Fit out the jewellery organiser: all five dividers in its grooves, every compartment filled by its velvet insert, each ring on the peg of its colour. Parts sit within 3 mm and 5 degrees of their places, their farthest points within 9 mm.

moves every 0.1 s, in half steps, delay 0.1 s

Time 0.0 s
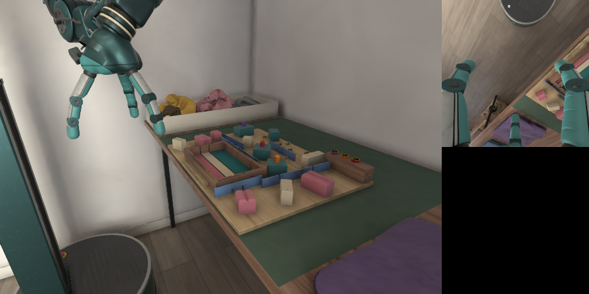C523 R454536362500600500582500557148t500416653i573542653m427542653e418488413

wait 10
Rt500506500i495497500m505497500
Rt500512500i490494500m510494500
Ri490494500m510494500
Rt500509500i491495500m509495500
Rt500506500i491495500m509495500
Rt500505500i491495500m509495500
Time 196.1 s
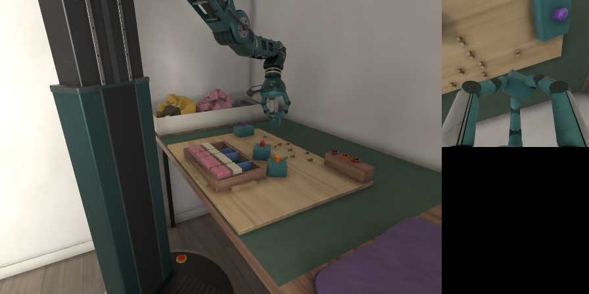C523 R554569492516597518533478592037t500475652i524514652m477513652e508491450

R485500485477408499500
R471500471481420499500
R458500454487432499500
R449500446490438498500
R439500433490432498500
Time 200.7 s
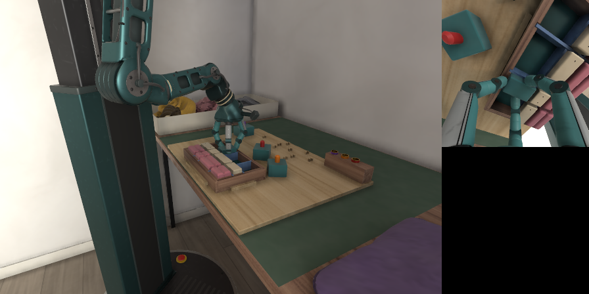C523 R506581442500600500410500456038t500474652i524514652m477514652e451519381

R500500500t500498500i502501500m498501500
R500488500t500497500i503502500m497502500
R512470503500506500500t500497500m497502500
R530452506500514500500t500497500m498501500
R560456512500530500500
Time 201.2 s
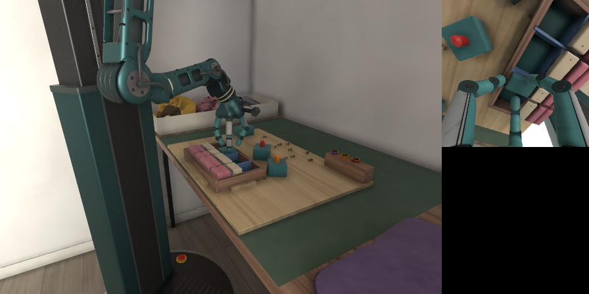C523 R508577442500600500409500459045t500470652i528516652m473516652e451519382

R590476518500544500500t500498500
R604492522500550500500
R600498520500550500500
R574500514498538499500
R542500509498522499500
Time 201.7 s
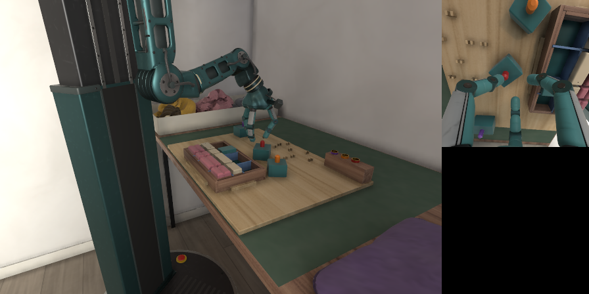C523 R531572447499600501400499498048t500468652i528516652m473516652e464523399

R518498503
R504498500501502498500
hold
hold
hold
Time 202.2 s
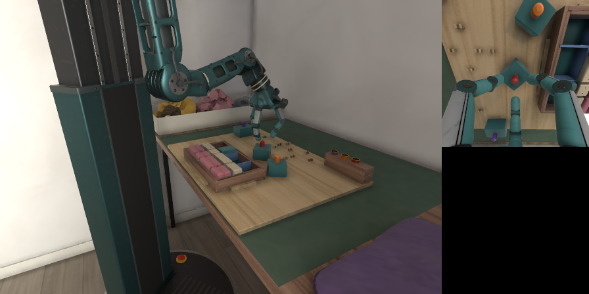C523 R535572447500600500400500504048t500468652i528516652m473516652e469522404

R499504502t500503500i498499500m503498500
R499508502t500509500i493496500m507496500
R500516500t500501500i499499500m501499500
R500522500t500505499i493496498m506496498
R498526499t500503500i498499500m503498500
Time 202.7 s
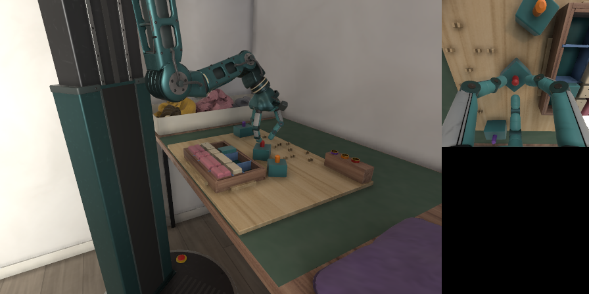C523 R535575447500600500400500504039t500473652i525514652m476514652e469522404

R500526500i497498500
R500520500t500504500i498499501m502499501
R500510500501502498500t500503500i497498500m502499500
R500504500t500501500i499499500
R500502500500500500500t500505498i494496497m507496497
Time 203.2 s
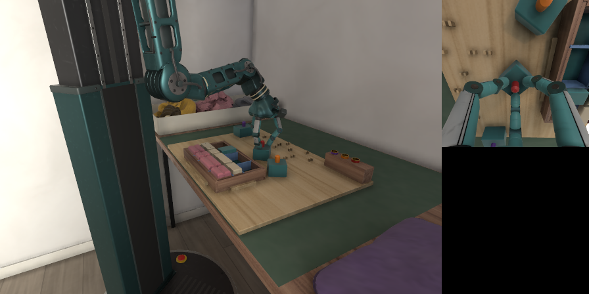C523 R535580447500600501400500505029t500478652i520512652m481511652e468522403

R500500500t500501500i499500500m501500500
Rt500504499i495497498m505497498
Rt500499502i502501502m499501502
Rt500505501i496498501m504498501
Rt500508501i493496502m506496502
Rt500505500m504498500
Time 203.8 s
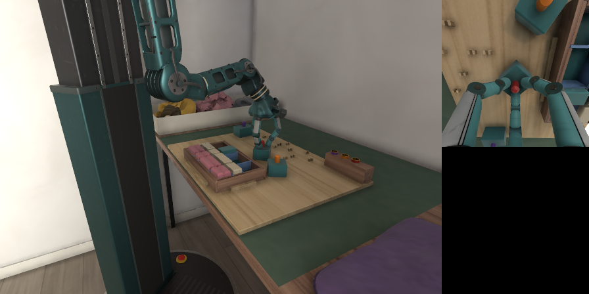C523 R535580447500600500400500504020t500483653i517510652m485509652e469522403

Rt500505500i496497500m505497500
Rt500503499i497498498m504498498
Rt500507496i493496495m509495495
Rt500508496i490494494m511494494
R500498500t500508496
R496490500500498500500t500508496m510494494
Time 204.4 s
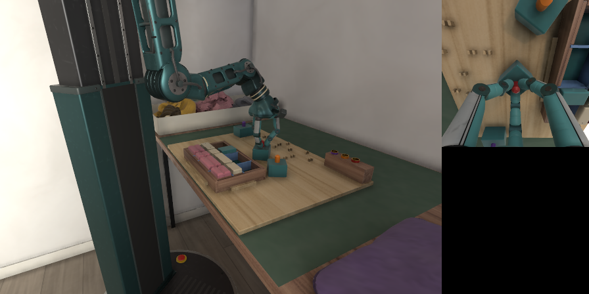C523 R535580447500600500400500504010t500487652i512507652m489507653e469522403

R487476501500492500500i490494494m511494494
R461452505500476500500
R431430510500458500500t500509496i489494494
R399432514500438500500i489493494m512493493
R378448516499426502500t500510495i487493493m513492492
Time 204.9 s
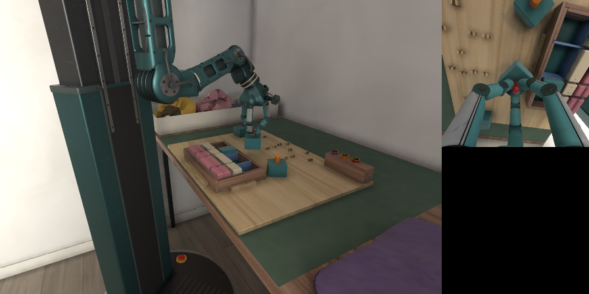C523 R527570449500600500401501487010t500488652i512507652m489506653e464523399

R381478515499428502500i487492492
R399504512499438502500t500511495m514492492
R433518509501460503500
R465520505501478503500
R486514503
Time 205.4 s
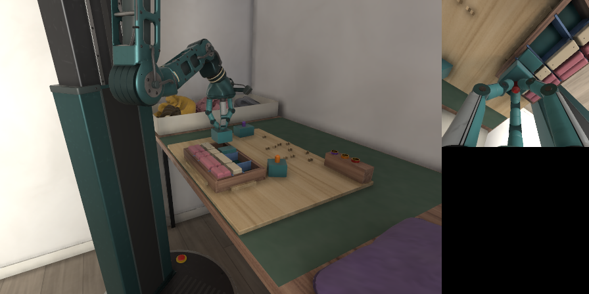C523 R499566452500600500424500435009t500488652i512507652m489506652e457521384

hold
hold
hold
hold
R502502501502500501500
hold
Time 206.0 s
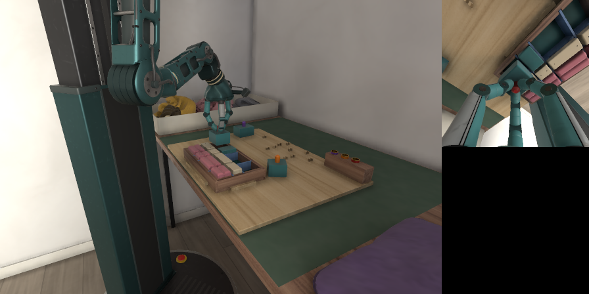C523 R498567452500600500425500434009t500488652i512507652m489506652e456520382

R499502502503502499500
R499502502
R500506500
R500508500
R500516500
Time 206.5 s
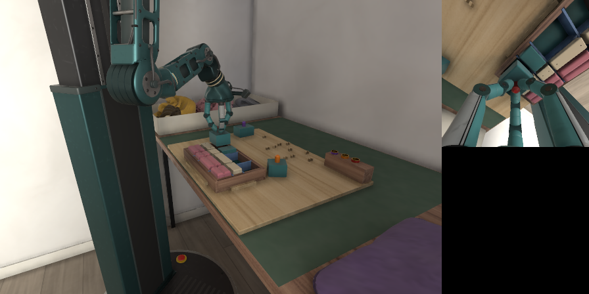C523 R498568453500600502425501434009t500488652i512507652m489506652e456520382

R498522499
R499526497
R500526500
R500526500
R500524500
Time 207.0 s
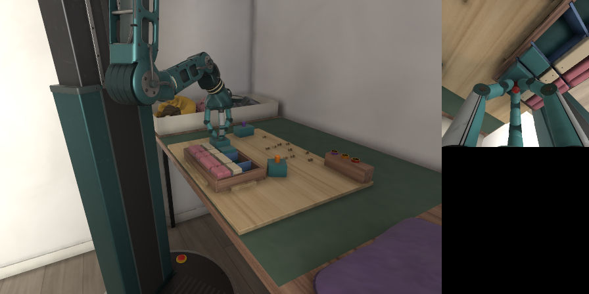C523 R498574453500600502425501434009t500488652i512507652m489506652e456520381

R500518500
R500512500
hold
hold
hold
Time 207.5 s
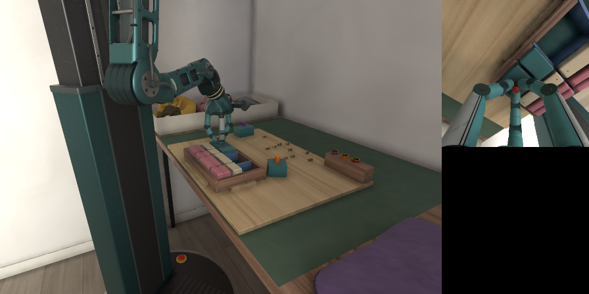C523 R498578453500600502425501434009t500488652i512507652m489506652e456520381

Rt500506497i493496497m507496496
R500500500t500501500i499500500m501500500
R500502500t500499500i501500500m499500500
Rt500498500i501501500m499501500
Rt500498499i502501499m498501499
Rt500497500i502501500m498501500
Rt500493500i507504500m494504500
hold
Rt500494500i506504500m494503500
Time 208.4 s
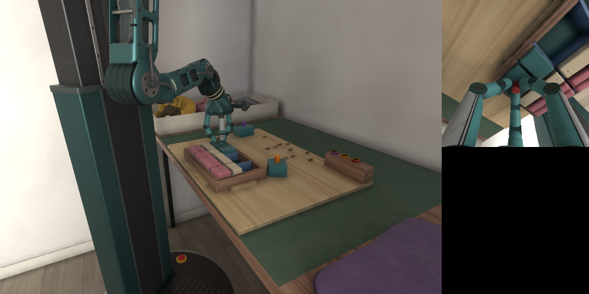C523 R498578453500600502425501434020t500482652i516509652m485509652e456520381

Ri504503500m498501500
Rt500499500
Ri500500501
R500496500t500503499i498499499m503498499
R500484500t500507497i492496497m508496496
R504466506t500510496i488493494m512493494
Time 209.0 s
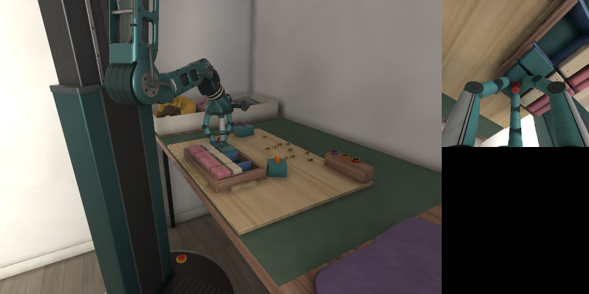C523 R498578453500600502425501434028t500478652i521512652m482511652e456520381

R506450516i490494496
R520454541t500495502i504502503m494503503
R535474576500498500500
R549492605498496499500t500492503
R557498622497496501500
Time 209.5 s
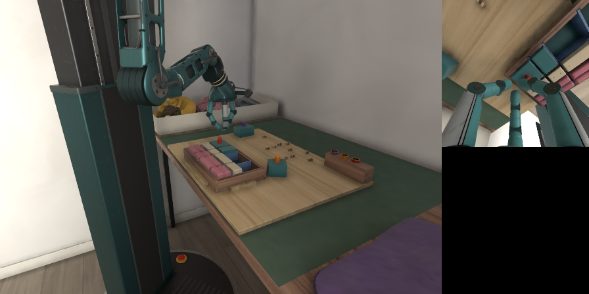C523 R502568461500600502425502434018t500482651i515509651m486508650e460522390

R560500630499496502500
R562500632500496500500
R556506624
R552518609501498498500
R539522582
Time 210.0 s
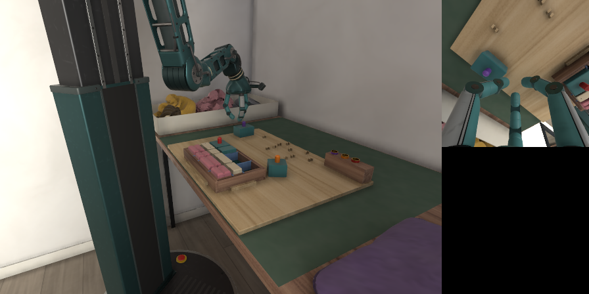C523 R518569495499600500427499431026t500479652i518511652m482510652e477518424

R523516549503498499500
R509508521
hold
R498500499500500500500
hold
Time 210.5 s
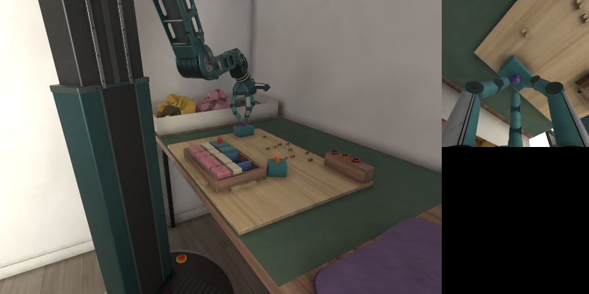C523 R524572508500600500428500430026t500479652i518511652m482510652e482513436

hold
hold
R501504498
R501508498
R501516498
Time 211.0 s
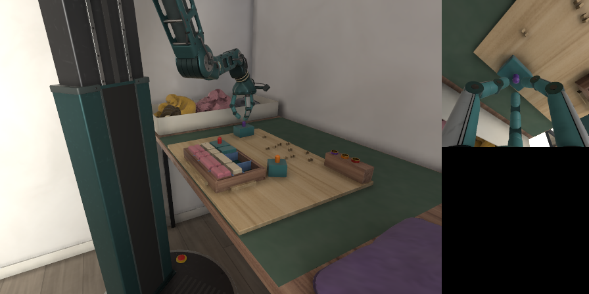C523 R524572507500600500428500430026t500479652i518511652m482510652e482513436

R501522498
R501528498
R500526500
R500518500
R500510500
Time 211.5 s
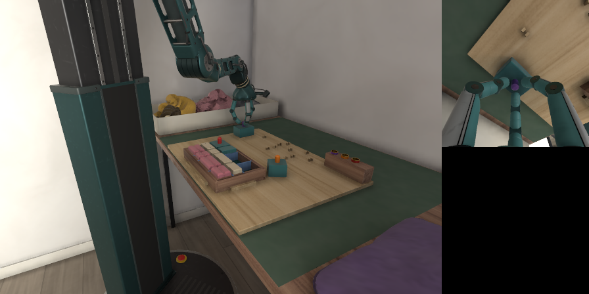C523 R524578507499600500428500430026t500479652i518511652m482510652e483513436

R500506500
R500502500
hold
hold
Rt500502500i498499500m502499500
Rt500508500i493496500m506496500
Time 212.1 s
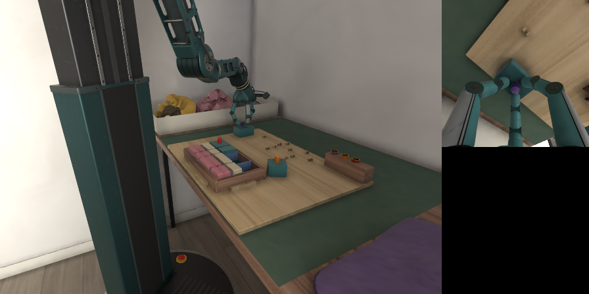C523 R524580507500600500428500430026t500479652i518511652m482510652e483513436

Rt500505500i497498500m503499500
Rt500504499i494497498m505497498
Rt500501500i498499500m501499500
Rt500504500i496498500m503498500
Rm502499501
Rt500499500i500500501m503498500
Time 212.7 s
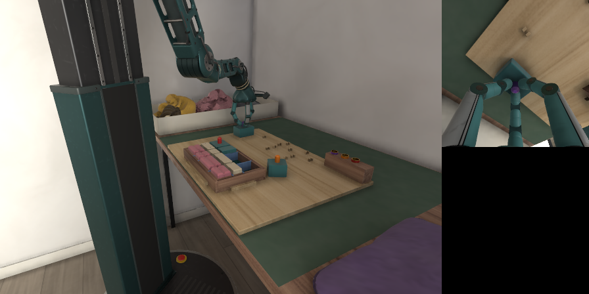C523 R524580507500600500428500430013t500485652i513507652m487508652e483513436

Rt500502498i496498497m503498498
Rt500507496i491495494m508495495
Rt500510496i488493493m510494494
Rt500507497i491495495m508495495
R500498500
R500490496500502500500
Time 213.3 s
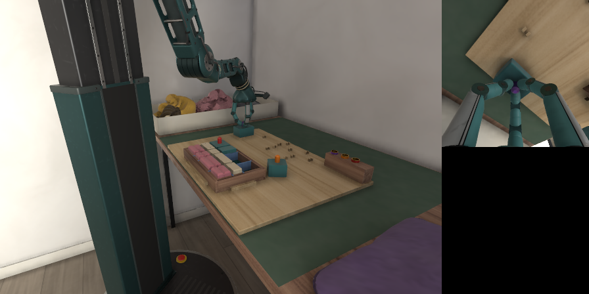C523 R524580507500600500428500430010t500487652i511507652m489507652e483513436

R497476488500508500500t500507497
R495450461500522500500
R490428431500540500500
R484430398498558499500t500508496i490494494m510494494
R478448376497572501500t500509496i488493494m511494494
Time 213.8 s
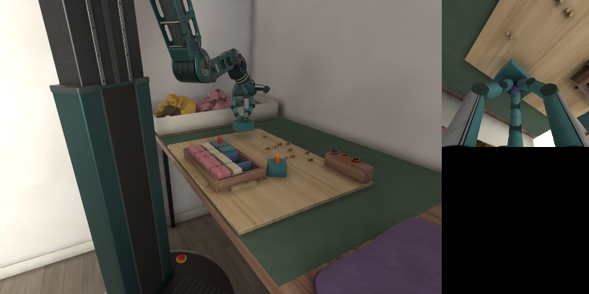C523 R523570499500600500418500443010t500487652i511507652m489507651e479516429

R477472364497578501500t500510495i488493493m512493493
R480490361498580499500
R480500361498580499500
R478502361497580501500
R478500361497580501500
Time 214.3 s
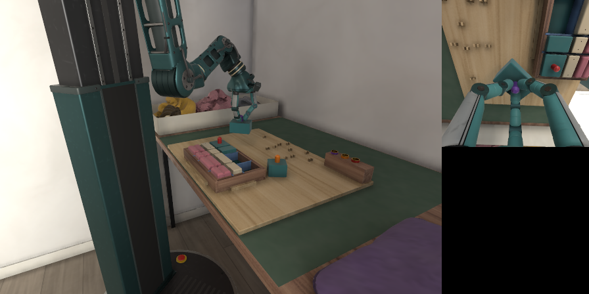C523 R517563465500600501400500508010t500487652i511506652m489507651e470522409

R479502365497580501500
R480508377497572501500
R485514396497560501500
R489518433497540501500
R495520465498522499500
